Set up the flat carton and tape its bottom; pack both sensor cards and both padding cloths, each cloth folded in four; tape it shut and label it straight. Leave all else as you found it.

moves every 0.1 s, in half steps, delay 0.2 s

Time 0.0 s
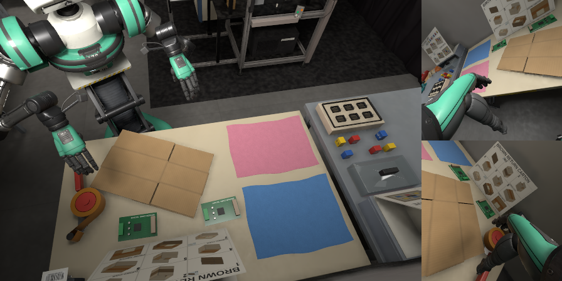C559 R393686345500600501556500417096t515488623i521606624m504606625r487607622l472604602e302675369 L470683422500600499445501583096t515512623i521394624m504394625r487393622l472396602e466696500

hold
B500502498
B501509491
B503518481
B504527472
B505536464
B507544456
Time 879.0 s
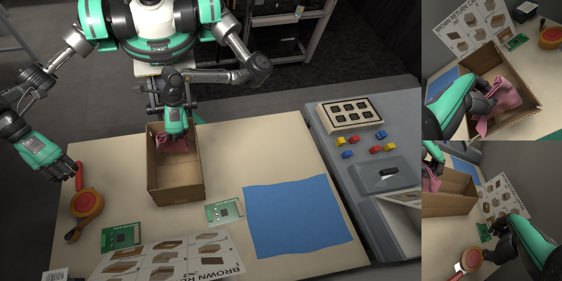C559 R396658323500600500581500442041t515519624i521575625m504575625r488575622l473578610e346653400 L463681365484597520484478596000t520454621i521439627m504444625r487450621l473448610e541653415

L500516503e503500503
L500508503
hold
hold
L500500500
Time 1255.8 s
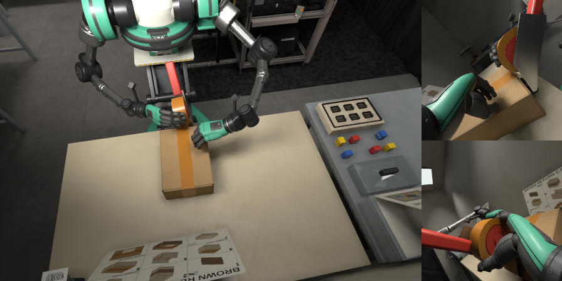C559 R469687398595513527530458414096t514492623i521612620m504612623r487608622l472605602e356699462 L490697368465594495593535512012t515466624i521439625m504439626r488439622l472437609e552662449

R502496486503502500500 Lt501512502
R502496486503502500500
R502496486502502501500
R502496486502502501500t493532501
R502496486 Lt502511503
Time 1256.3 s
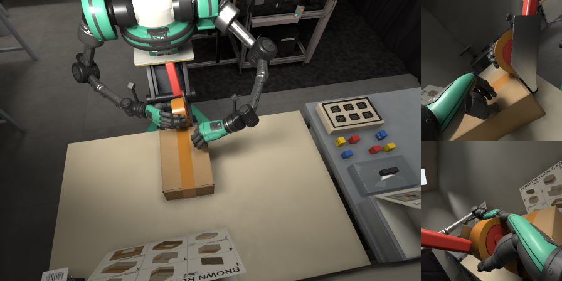C559 R469687397596512527529463412096t514492623i521612620m504612623r487608622l472605602e354697460 L490697368465594495593535512012t514467624i521439625m504439626r488439622l472437609e552662449

R501496487500504500500
hold
Lt503512502
hold
hold
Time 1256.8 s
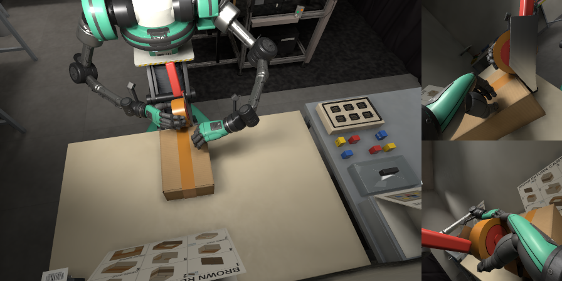C559 R470686396596512526529466410096t515491623i521611620m504611623r487607622l472605602e352696457 L490697368465594495593535512012t514466624i521439625m504439626r488439622l472437609e552662449

R499498507
R496496523
R489488528494500500500 L500512503
R480482523495498503500t498532501i498489503m500481502r503486503 L500504503
R463474513493496505500t501531501r503484504 L503486503
R446470504495496506500 L506466502
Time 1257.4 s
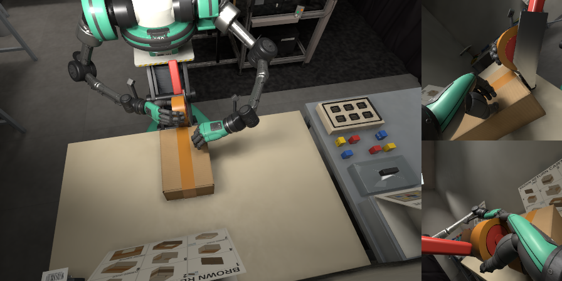C559 R468685400596513526528464411096t509492623i522611620m504612623r488609621l472605602e350695460 L490697367465594495593535512012t515466624i521439625m504439626r488439622l472437609e552662449

R438468499495496506500t502531501 L509454502t500505501
R436470495495494506500t502531501i498489503r503486503e457462510 L511452502t499493499
R435476489492492509500e460462503 L517460504501498496500t498490498
R438480486490490512500e463462497 L526464507502496491500
R438482483487490515500e467462495 L539470510504496490500
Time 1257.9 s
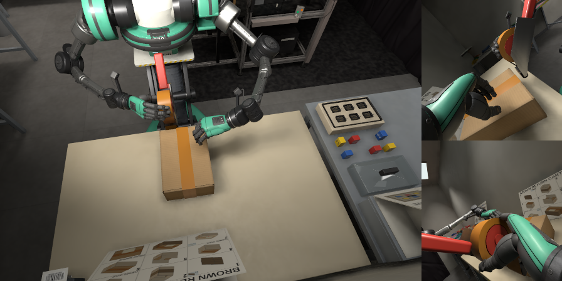C559 R453678400594520528534462414096t513493623i521612620m504612623r487609621l472605602e339687463 L492688368466594496593535512019t516473626i521439625m504439626r488439622l472437609e554659449

R439482482487490515500t500531501i498488503m500480502e471462494 L549472514504496493500
R440484480487490515500e477466493 L552474516502496491500t500499500
R442486479487490515500e481470491 L554476518502496491500
R447488478487488515500e483470486 L551478515502498491500
R453492478486488517500 L545484512504498493500
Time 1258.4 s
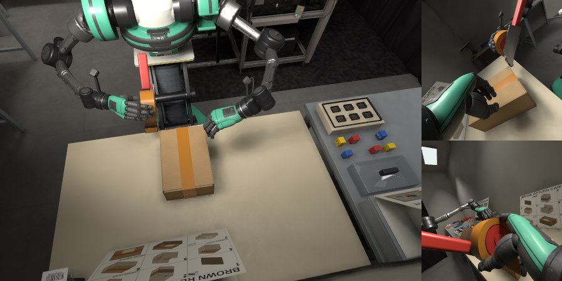C559 R437675396587536533546458422096t514493623i521611620m503612623r487609621l472605602e330677462 L503681371474596496595526517013t515467624i521439625m504439626r488439622l472437609e558654453

R459494475484488518500 L540486511502498494500
R464496471483488520500 L538488512502498494500
R467496468482488521500 L536488510501498496500
R468496464484488521500 L533488510501498496500
R469498460484488521500 L533490510
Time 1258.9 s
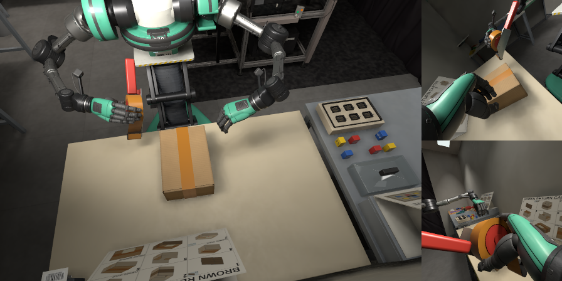C559 R426675390576554535561456434096t514493623i521611620m503612623r487608621l472605602e327670457 L515677374479598498596521519013t515467624i521439625m504439626r488439622l472437609e561650456

R471500457482488521500 L531490511501500496500
R477502453482488521500 L532492509501498496500
R480502450483488520500 L529492509501498496500
R485504447483488520500i497488504m501481502r504487503 L529494509503498497500
R486506446483488520500 L526494510503498497500
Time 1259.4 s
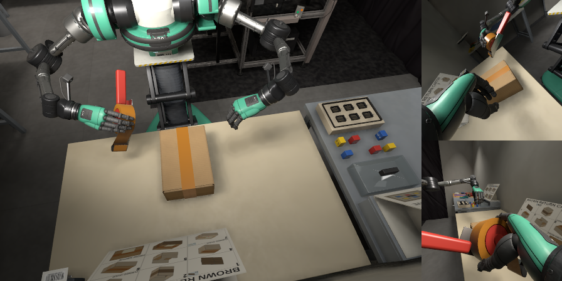C559 R418676379560572533576461448096t515493624i521611620m503612623r487608621l472605602e329667446 L523674376483598498596517521013t515467624i521439625m504439626r488439622l472437609e563648459

R491508450483490520500 L522496508501498496500
R494508455486492517500 L518496507e506488508
R498504466490492512500 L513498506500500497500
R497502476492494509500 L510498504
R498500487
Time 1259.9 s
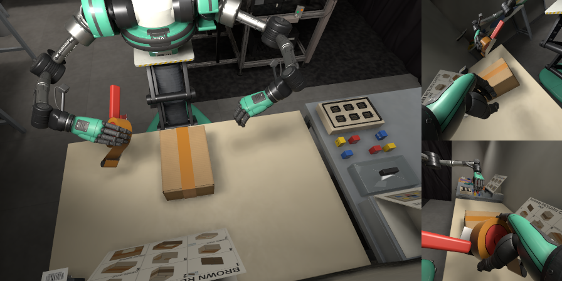C559 R415680365544585528586468461096t515493624i520612620m503612623r487608621l472605602e337667433 L529673378486599499596514522013t515467624i521439625m504439626r488439622l472437609e565646461

hold
hold
hold
hold
hold
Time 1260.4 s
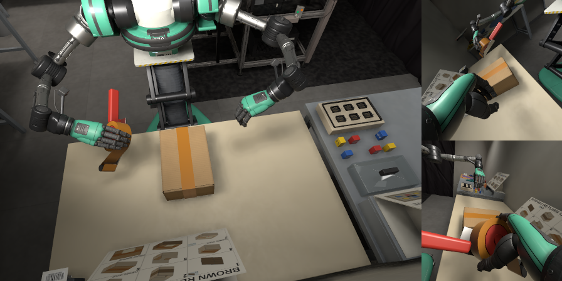C559 R415680363541587526588469464096t515493624i520612620m503612623r487608621l472605602e339667429 L530673378486599499597514522013t515467624i521439625m504439626r488439622l472437609e565646462

R499496502 L500498503
hold
Rt497531501i497488503m502481502r504488503
R500496503
hold
B500499500
B505493500
B513481500
B521467500
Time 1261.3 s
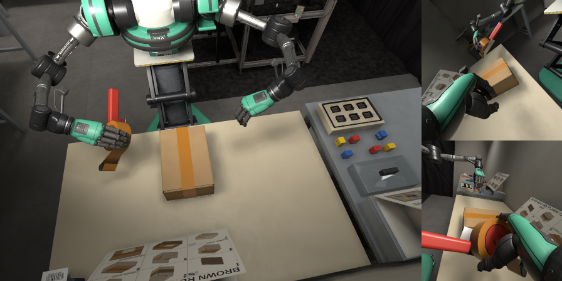C559 R414680363541587526588469464096t515493624i520612620m503612623r487609621l472605602e339667430 L530673379486599499597514522013t515467624i521439625m504439626r488439622l472437609e565646462

B527457499
B530453499
B530453499
R503494503 B526459500
B520469500
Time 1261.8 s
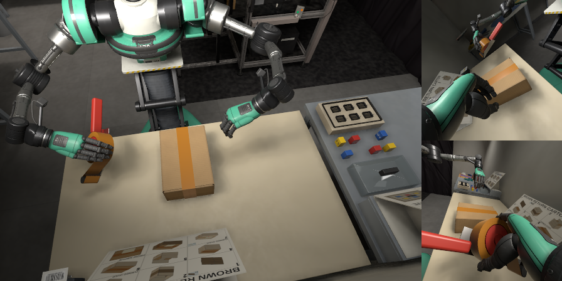C559 R399680349541587526588469464096t515493624i520612620m503612623r487609621l472605602e324667416 L515673364486599499597514522013t515467624i521439625m504439626r488439622l472437609e550646448

B512482500
hold
Rt496531501i498488504
hold
hold
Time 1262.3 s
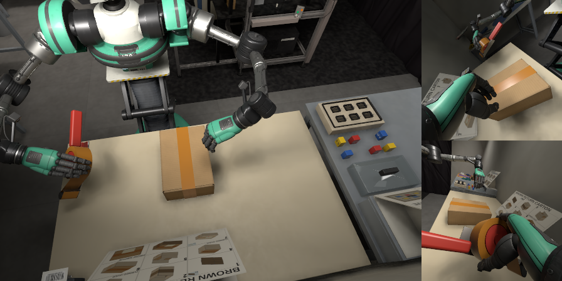C559 R387681338542587527588469464096t515493624i520612620m503612623r487609621l472605602e312667405 L502673353486599499597513522013t515467624i521439625m504439626r488439622l472437609e538646437

hold
R495498493496498505500
R498498490492494509500
R502498486487490515500
R500506482486488519500
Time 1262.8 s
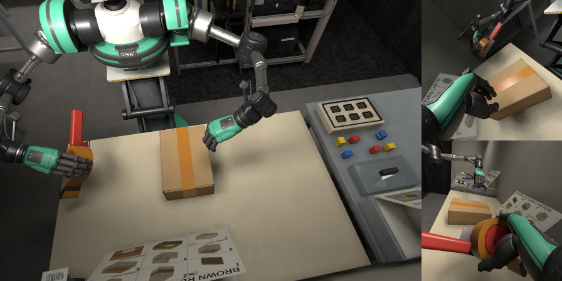C559 R387680338540588526588470464096t514493623i521612620m503612623r487609621l472605602e312667405 L503673353486599499597514522013t515467624i521439625m504439626r488439622l472437609e538646437

R498510477483486522500
R497514476483486522500
R497516476482486521500
R497520479483486520500
R499524480482488521500
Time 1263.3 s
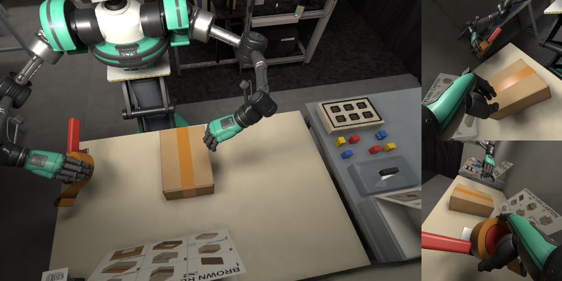C559 R386683333522596517596482478096t514493623i521612620m503612623r487609621l472605602e317665399 L503673354486599499597514522013t515467624i521439625m504439626r488439622l472437609e538646437

R499528480482488521500
R498530477482486521500
R498532477484486521500
R500532479483486522500
R500534479482488521500
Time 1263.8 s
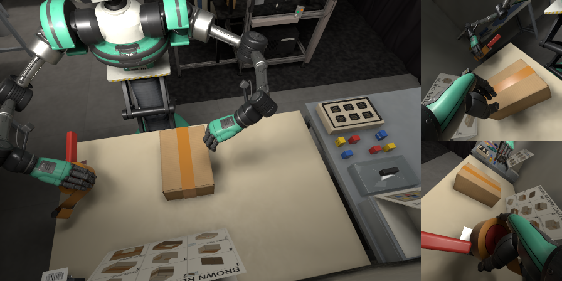C559 R385691326502600503600498491096t514493623i521612620m503612623r487609621l472605602e321664394 L503673354486599499597514522013t515467624i521439625m504439626r488439622l472437609e538646437

R500536479484490518500
R499538480487490515500
R497544479490492512500
R498550477492494509500
R499552480495496506500
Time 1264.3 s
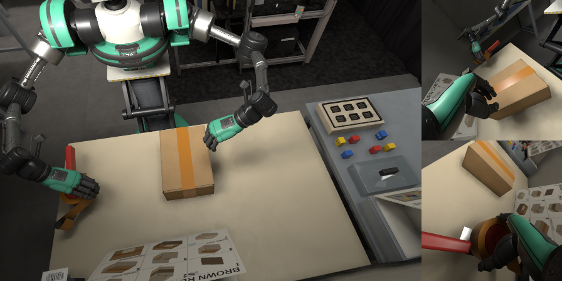C559 R384701320485598489599515501096t514493624i521612620m504612623r487609621l472605602e325664391 L503673354486599499597514522013t515467624i521439625m504439626r488439622l472437609e538646437

R499548483493496505500
R499538489
R499524492497498503500
R500510497t498531501i497488503
hold
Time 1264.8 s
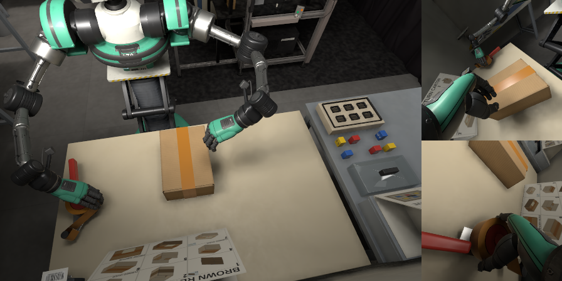C559 R383714314480597483598521504096t514493624i521612620m504612623r487609621l472605602e329667391 L503673354486599499597514522013t515467624i521439625m504439626r488439622l472437609e538646437

hold
hold
R500498500
R500500500
R502502501
R502502501
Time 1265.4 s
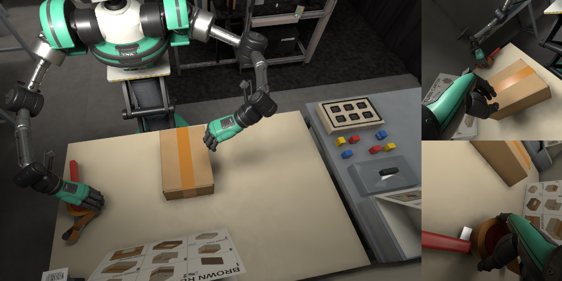C559 R383716314479596483598522505096t515493624i521612620m504612623r487609621l472605602e330668390 L503673354486599499597514522013t515467624i521439625m504439626r488439622l472437609e538646437

R500504500
R499504502
R500504503
R502502501
R500502500
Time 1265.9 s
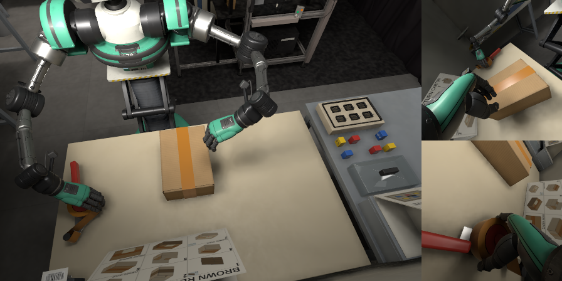C559 R383718314480596483598522505096t515493624i521612620m504612623r487609621l472605602e330668390 L503673354486599499597514522013t515467624i521439625m504439626r488439622l472437609e538646437

R500502500
R502502501
R502502501
R500502503
R500502500
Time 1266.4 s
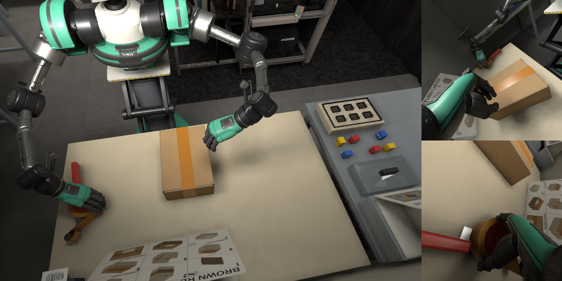C559 R383720314480596483598522505096t515493624i521612620m504612623r487609621l472605602e331669391 L503673354486599499597514522013t515467624i521439625m504439626r488439622l472437609e538646437

R500502500
R502502501
R502504501
R502506501t496531501
R500496500
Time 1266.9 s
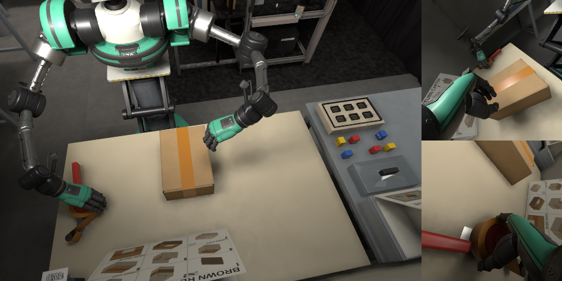C559 R383721314480596483598521505096t515493624i521612620m504612623r487609621l472605602e331669391 L503673354486599499597514522013t515467624i521439625m504439626r488439622l472437609e538646437

hold
hold
hold
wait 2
R500496503
R499496507
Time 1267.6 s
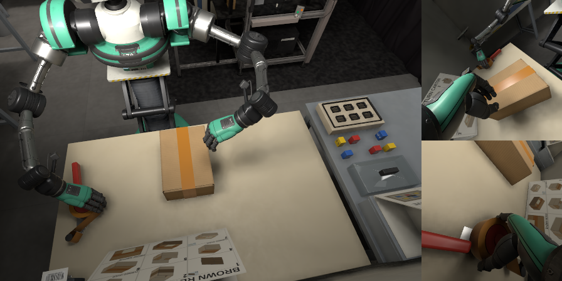C559 R383721314480596483598522505096t515493624i521612620m504612623r487609621l472605602e331669391 L503673354486599499597514522013t515467624i521439625m504439626r488439622l472437609e538646437

R499496510
R499496513
R499498513
R499498513
R499498510
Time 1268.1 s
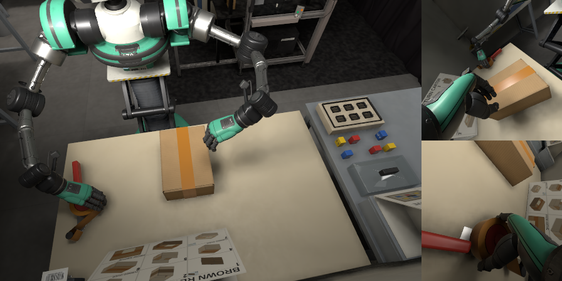C559 R383721316479596483598522505096t515493624i521612620m504612623r487609621l472605602e330669392 L503673354486599499597514522013t515467624i521439625m504439626r488439622l472437609e538646437

R498500509
R499502507
R498504506
R499506504
hold
